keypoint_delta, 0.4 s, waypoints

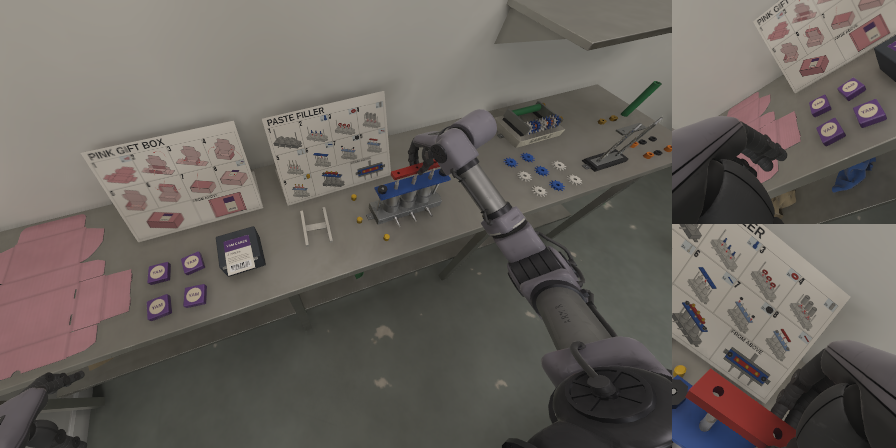R 241 566 558, 0 100 -1, -36 1 93, 21, tips 15 26 124, 22 62 125, 5 62 125, -12 43 55, -28 40 51. L -456 559 -34, 0 100 0, 56 0 -83, 96, tips 15 12 123, 26 -105 124, 5 -106 125, -16 -106 122, -40 -102 103. Base. Head -34 58. Camera 776, 0 85 53, 100 0 0

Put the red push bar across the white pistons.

R507512503495500514507500488t502522493i499489496m500489495r500500500l500501500 L500500500 B500500500
